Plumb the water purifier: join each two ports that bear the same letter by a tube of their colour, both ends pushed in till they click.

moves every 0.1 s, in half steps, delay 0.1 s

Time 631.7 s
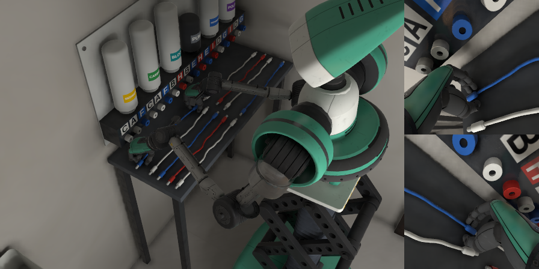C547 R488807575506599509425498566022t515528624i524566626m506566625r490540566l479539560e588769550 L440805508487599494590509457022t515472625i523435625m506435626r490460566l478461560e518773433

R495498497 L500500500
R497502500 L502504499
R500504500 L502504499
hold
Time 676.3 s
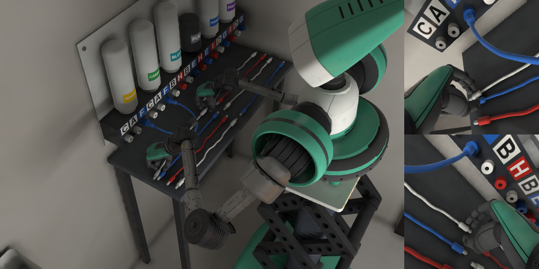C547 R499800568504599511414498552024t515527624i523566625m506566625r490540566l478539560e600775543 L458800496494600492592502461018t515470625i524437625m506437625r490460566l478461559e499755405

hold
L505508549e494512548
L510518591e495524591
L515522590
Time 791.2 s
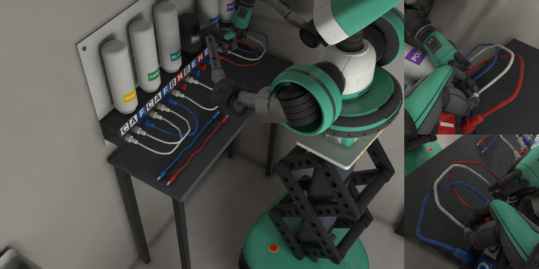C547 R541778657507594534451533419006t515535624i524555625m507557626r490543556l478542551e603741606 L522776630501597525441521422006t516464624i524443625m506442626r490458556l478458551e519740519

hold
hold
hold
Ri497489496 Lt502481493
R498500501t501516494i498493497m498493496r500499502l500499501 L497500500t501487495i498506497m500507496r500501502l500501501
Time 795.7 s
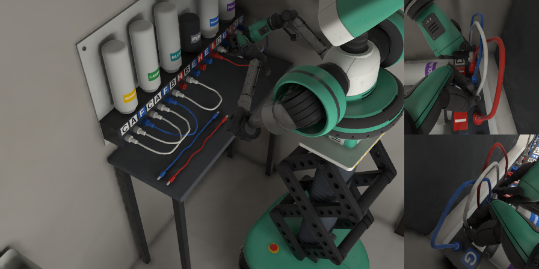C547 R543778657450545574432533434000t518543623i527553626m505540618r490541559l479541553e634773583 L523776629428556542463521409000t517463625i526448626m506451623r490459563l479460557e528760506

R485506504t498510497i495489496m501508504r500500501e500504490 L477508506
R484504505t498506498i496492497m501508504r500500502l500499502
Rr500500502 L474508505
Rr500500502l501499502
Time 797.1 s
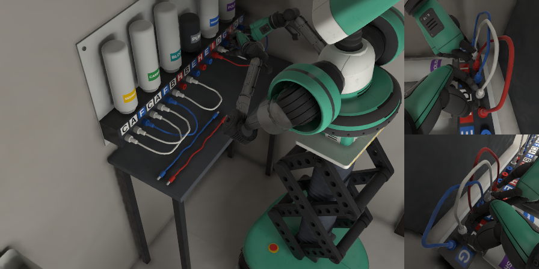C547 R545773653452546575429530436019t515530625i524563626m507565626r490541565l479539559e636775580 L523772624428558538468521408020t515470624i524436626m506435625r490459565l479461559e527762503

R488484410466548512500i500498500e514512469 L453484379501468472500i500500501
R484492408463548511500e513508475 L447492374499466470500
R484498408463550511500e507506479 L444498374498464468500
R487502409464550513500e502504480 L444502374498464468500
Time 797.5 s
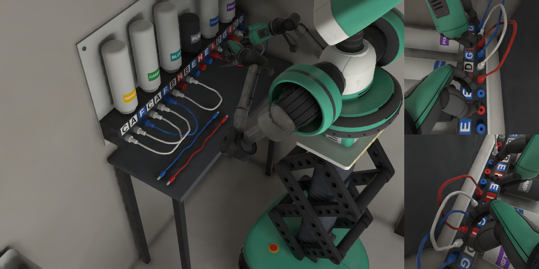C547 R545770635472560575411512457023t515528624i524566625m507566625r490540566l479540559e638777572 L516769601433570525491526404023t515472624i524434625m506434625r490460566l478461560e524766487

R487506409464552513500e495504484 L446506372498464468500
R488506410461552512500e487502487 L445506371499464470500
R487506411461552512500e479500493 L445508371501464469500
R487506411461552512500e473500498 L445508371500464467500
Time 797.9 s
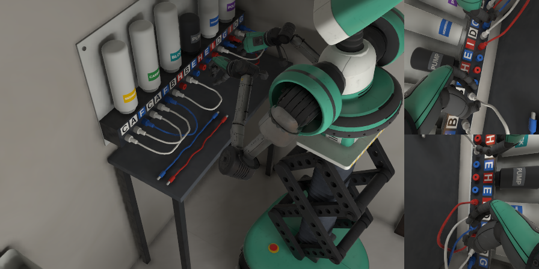C547 R543772616491576564401497490023t515528624i524566625m507566625r490540566l479540559e638778569 L505770575446583511520525405023t515472624i524434626m506434625r490460566l478461560e523768469

R488508413461554512500e468498502 L445510371500462467500
R488508413461554512500e465496504 L445508371498462468500
R489508415461554512500e462494504 L445508371498464468500e520476408
R489510415461552512500e461494502 L443508369498464468500
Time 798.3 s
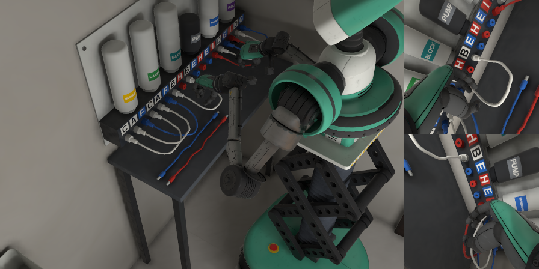C547 R541774598504590543404491528023t515528624i524566625m507566625r490540566l479540559e632778569 L495772549464593501547519414023t515472624i524434626m506434625r490460566l478461560e525764449

R491510413461552512500e461498482 L443510369498464468500
R491508423467544510500e465502462 L448508385499468473500
R493506439475534507500 L460506410500476477500
R497504464485522504500 L476504443499484486500
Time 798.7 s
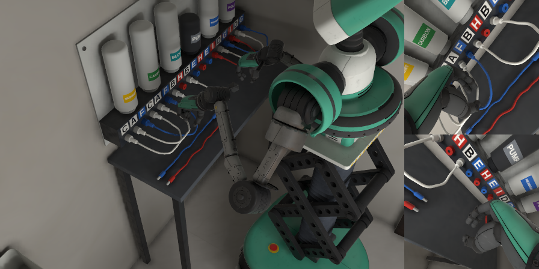C547 R539776580507598517421495561023t515528624i524566625m507566625r490540566l479540559e625777565 L485774524485599495568507427023t515472624i524434626m506434625r490460566l478461560e531759432

R500502484 L490502475
R500502497497502500500
hold
hold
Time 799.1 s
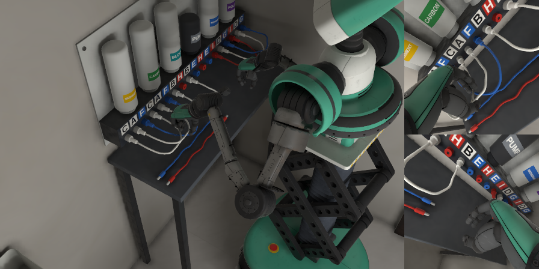C547 R539776575506599509427498568023t515528624i524566625m507566625r490540566l479540559e623778561 L482775516492599494573502432023t515472624i524434626m506434625r490460566l478461560e534759430

B500501502
B497506513
B492515530
B487523546
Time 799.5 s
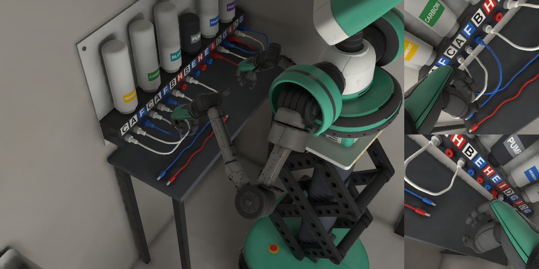C547 R538776574506599509426499567023t515528624i524566625m507566625r490540566l479540559e622777560 L482775515492599493574502433023t515472624i524434626m506434625r490460566l479461560e534759428

B486526552
B488522546
B492514529
hold
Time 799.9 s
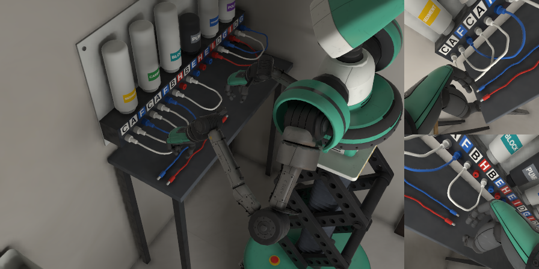C547 R527776552505599510418498557023t515528624i524566625m507566625r490540566l479540559e612777551 L479775486493599493582502443023t515472624i524434626m506434625r490460566l479461560e542759409

hold
hold
R498500501
hold
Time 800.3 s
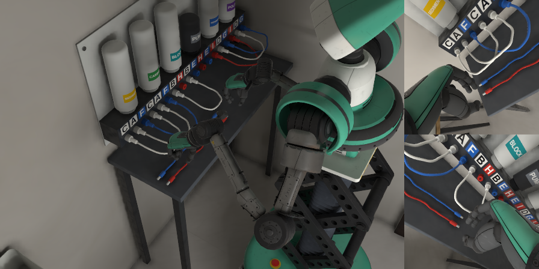C547 R526776551505599510417498556023t515528624i524566625m507566625r490540566l479540559e611777550 L480774484493599492583502445023t515472624i524434626m506434625r490460566l479461560e544759406

hold
hold
hold
hold
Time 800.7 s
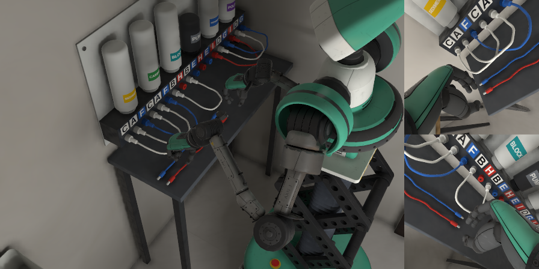C547 R526776550505599510417498556023t515528624i524566625m507566625r490540566l479540559e611777550 L479775483493599492583502445023t515472624i524434626m506434625r490460566l479461560e544759406

hold
R513514490 L499518498
R525536483 L497542500
R526570485 L494572502
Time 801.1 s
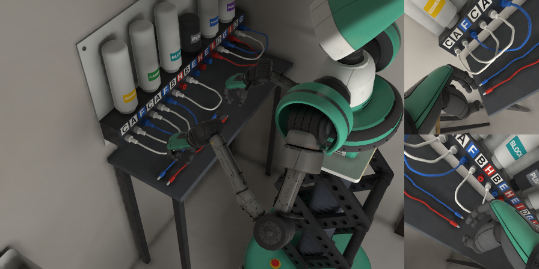C547 R526777550505599510417498556023t515528624i524566625m507566625r490540566l479540559e612778550 L479776484493599492583502445023t515472624i524434626m506434625r490460566l479461560e544759406

R514592492 L491588505
R485594510e532502528 L483592511
R452578530498498501500e488490563 L472582519
R421548552e444476594 L450554534
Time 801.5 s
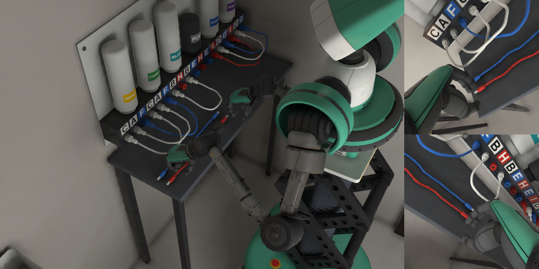C547 R529793548505599510417499556023t515528624i524566625m507566625r490540566l479540559e622779551 L477792484493599492583501445023t515472624i524434626m506434625r490460566l479461560e549761407

R407522563e421460600 L433528545
R416504558e424458582 L435510543
R436498542e445464553 L449502532
R466496522e471480528 L472500517
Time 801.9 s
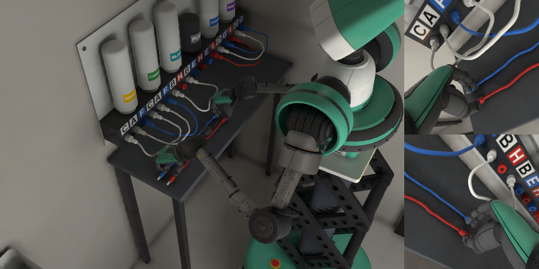C547 R513801559505599510416499555023t515528624i524566625m507565625r490540566l479540559e610773569 L466800492493599492583501445023t515472624i524434626m506435625r490460566l479461560e542765416

R486494508m499501500
Lm500499500
L500496500500498500500
L500498500
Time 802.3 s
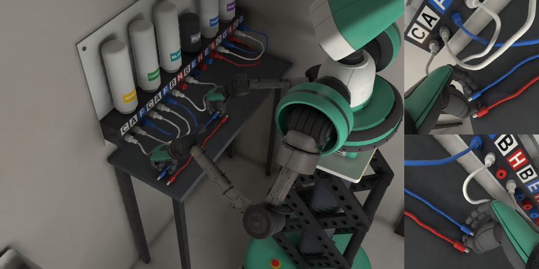C547 R509800562504599510416498555023t515528624i524566625m506566625r490540566l479540559e606770572 L463800494493599492583502445023t515472624i524434626m506435625r490460566l479461560e539765419

hold
R498500501 L498500501
R492504503m501500500 L491504505m500499501
R485512507 L485510507
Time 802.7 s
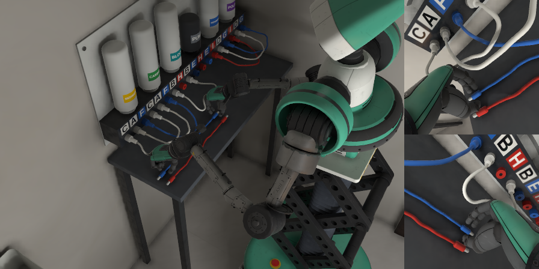C547 R509800562504599510416498555023t515528624i524566625m506566625r490540566l479540559e606770572 L462800494493599492584502446023t515472624i524434626m506435625r490460566l479461560e539765419

R486518508 L485516507
R491522505m500501500 L491518505
R498520501 L497520502
R502518499 L500518500
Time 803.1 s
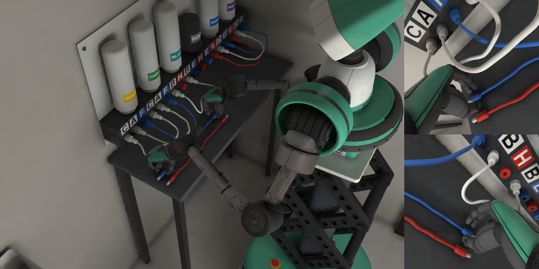C547 R506804563504599510416498555023t515528624i524566625m507565625r490540566l479540559e605770572 L460803495493599492584502446023t515472624i524434626m506434626r490460566l479461560e538766421

R500514500 L502514499m499499499
R500510500 L500510500
R500504500
hold
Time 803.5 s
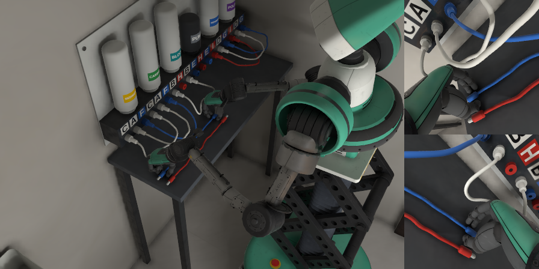C547 R506807563504599510416498555023t515528624i524566625m506566625r490540566l479540559e606771571 L460806495493599492584502445023t515472624i524435625m506434625r490460566l479461560e539766421

hold
Rt500504500i500495500m500495500 Lt500495500i500505500m501504500
hold
Rt500504500i500495500m500495500 L500504500i500505500m501504500
Rt500504500i500494500m500495500 Lt500496500i500506500m500504500
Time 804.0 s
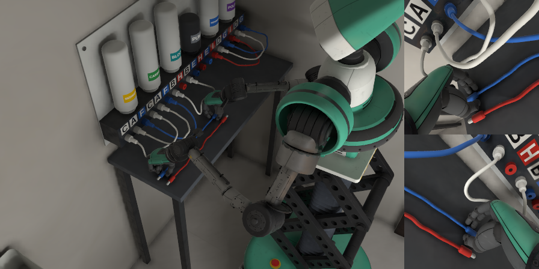C547 R506807563504599510416498555017t515531624i524563626m506562625r490540566l479540559e606771571 L460806495492599492584502446017t515469624i524437626m506437625r490460566l479461560e539766421

R500504500i500494500m500495500 Lt500496500i500506499m500504500
R500504500t500504500i500493499m500495500 Lt500496500i500507499m500504500
Rt500499500i500493499m500501500 Lt500501500i500506499m500499500
Ri499493500 Lt500496498i499503499m500502499
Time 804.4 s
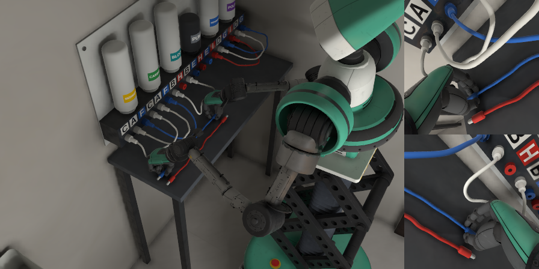C547 R506807563504599510416498555010t515533625i524558626m507558626r490540566l479540559e606771571 L460806495492599493584502446009t515466625i524443625m507441625r490460566l479461560e539766421

Rt500504499i499498499m500496499 Lt501487496i498506498m499506498r500499498l500500498
Rt501514496i498496497m499492497r500500498l500500499 L502504499t502479492i497509496m499510496r500500497l501500497
Rt502522493i498492495m499489495r500500497l500500497 Lt502478492i497511496m499510496r500500497
Rt502524492i498490496m499489495l501500497 Lr500500497l501499497
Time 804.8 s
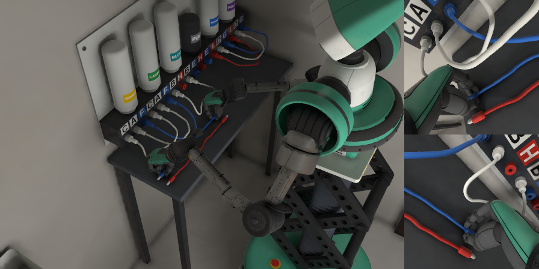C547 R506807563504599510416498555008t515533624i524555625m506557626r490540565l479540559e606771571 L460806495492599493584502446007t515465624i524444625m506442625r490460564l479461558e539766421

R500496500r500500497 L500498497i498511496r500500497
R503484498t502522492r500500497l501501498 L503484495r500500497l500500498
R514464492m499488495l500500498 L513464490r500500497l500500498
R532442480t502522492i497489496r500500497l500500498 L531442478
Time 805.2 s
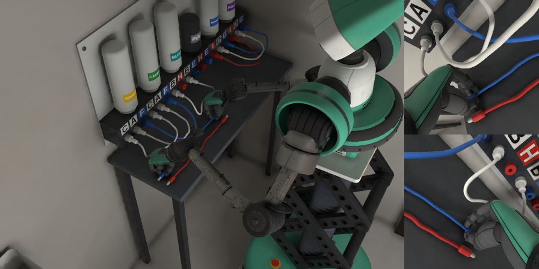C547 R507806562504599509416498555006t515535624i524555625m506557626r491540561l479540556e606771571 L460805495493599492584502445006t515464624i524444626m506442625r490460561l479460555e539766421

R543434474m499488494l500500498 L542434472r500499497l500499498
R540442474m500488494r500501497l500501498 L540440474
R528462483 L526460482
R512482493 L511482491r499499499l500499498
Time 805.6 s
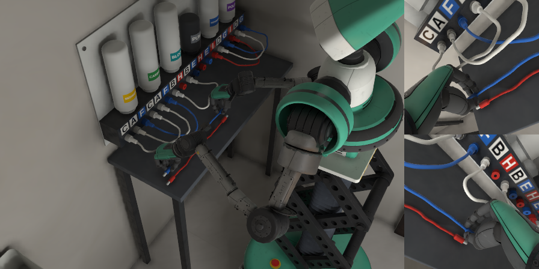C547 R514794558503599510416498555006t515535625i523555626m506556626r491540558l479540553e608771572 L467794490492599493584502446006t515464624i524444626m506442625r490459558l479459552e541764414

Rt502523491i498488495m498487494r499501499l500501498
L500498500
L500498500r500498499
Rr500502499
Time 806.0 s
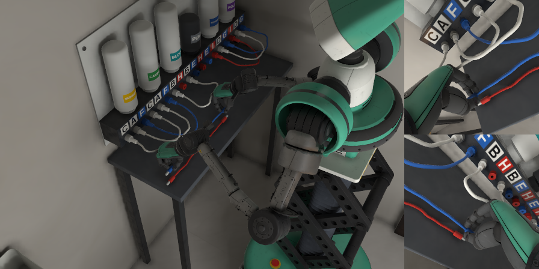C547 R515792557504599510416498555005t516535625i524555626m506556626r490541557l478542551e608772572 L469791489493599492584502445006t515464624i524444626m506442625r490458557l478458551e542763413

hold
R506498495500496500500 L506498495500506500500
R523492484500484503500e525498519 L522492486503518500500
R541478478501466504500 L542478482506534501500
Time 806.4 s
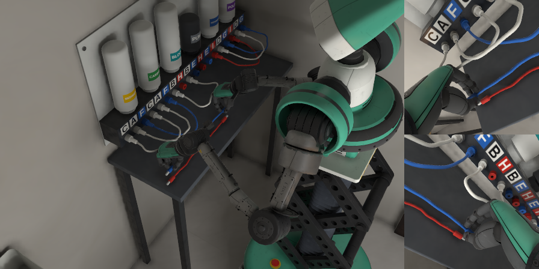C547 R515792557504599510416498554005t516535625i524555625m505556626r490543556l478542551e609772572 L469791489493599492583502444006t515464624i524444626m506442625r490457556l478458551e542763412

R556460477499450506500 L564458488507550502500
R559442492498442507500 L573440512508558504500
R554428516498440507500 L571426546507560502500
R540422542498442507500 L560420577508558501500
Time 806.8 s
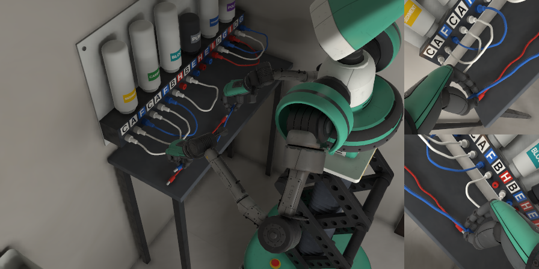C547 R525785553497599510404495527005t516535625i524555625m505556626r490543556l478542551e620770580 L480784488489599499562506422006t515464624i524444626m506442625r490457556l478458551e547755401

R525426561499446506500 L549424601507554499500
R512436574499450506500 L537438616507550499500e403494558
R501452583498452507500 L526454624506546501500e407512588
R493470589498454507500 L520470632507546502500e419528611
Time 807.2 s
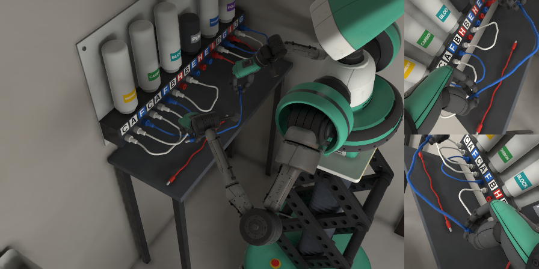C547 R531771564489599507401490489005t516535625i524555625m505556626r490543556l478542551e630759595 L491770506490599507529510405006t515464624i524444626m506442625r490457556l478458551e532751406

R485486591499456506500 L514484639507544502500e433532626
R479494590499458506500 L514494641508544501500e448526635
R477496587497458505500 L513498643508542501500
R476498583498458507500 L513500643507542502500
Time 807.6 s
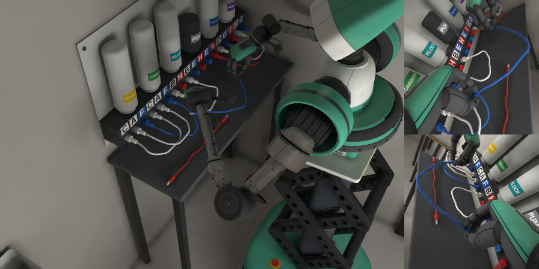C547 R528767581484599502410486459005t516535625i524555625m505556626r490543556l478542551e634751603 L494766533492599514499514401006t515464624i524444626m506442625r490457556l478458551e518756430

R472498575499458506500 L513500643507542502500
R469500570499458506500 L513500643507544502500
R464506564499456506500 L514504641507544502500
R465518553501458507500 L518516633507542502500
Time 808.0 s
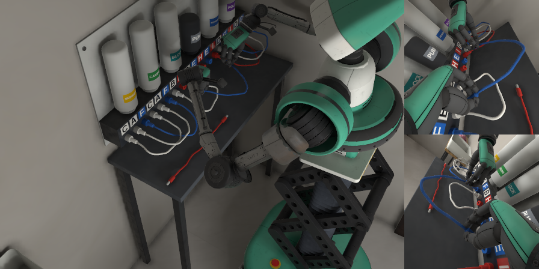C547 R522767597480598495426482435005t516535625i524555625m505556626r490543556l478542551e626748605 L496766561496598520470518406006t515464624i524444626m506442625r490457556l478458551e512755457

R469534542502462506500 L520534619507540502500
R476544531501470504500 L518544595505532503500
R484542522501480502500 L511542563504518505500
R490530513501492502500 L503530533502508503500
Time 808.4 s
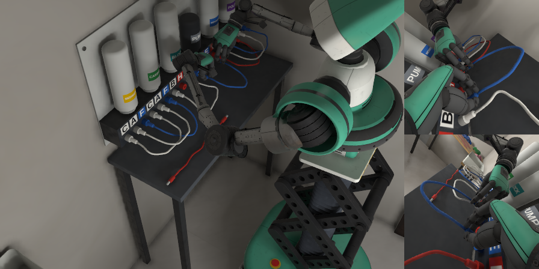C547 R516773606478597489446479418005t516535625i524555625m505556626r490543556l478542551e612746604 L500772585502597524446521418006t515464624i524444625m506442625r490457556l478458551e514748480

R497516505
L501502502
L502500499
R500498500500500500500
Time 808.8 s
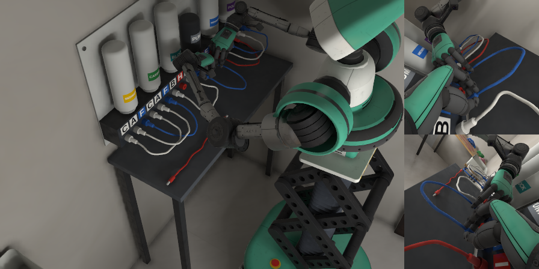C547 R514777607478597489450479416005t516535625i524555625m505556626r490543556l478542551e609746603 L500776589501597525443521421006t515464624i524444625m506442625r490457556l478458551e516747485

hold
hold
R497502502500498500500 L497502502500498500500
R492502503 L497504505500496500500
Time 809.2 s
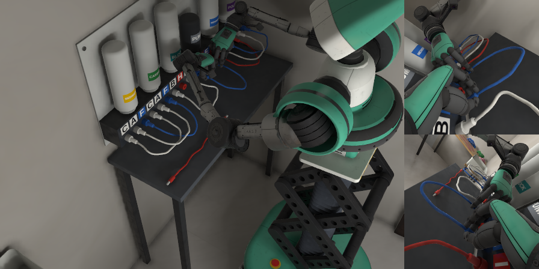C547 R514777608478597489450479416005t516535625i524555625m505556626r490543556l478542551e609746603 L500776589501597525443521421006t515464624i524444625m506442625r490457556l478458551e516747485

R491502505499498498500 L493502508
R492500506 L492500506
R491500507 L489498506
R489498506 L491500505
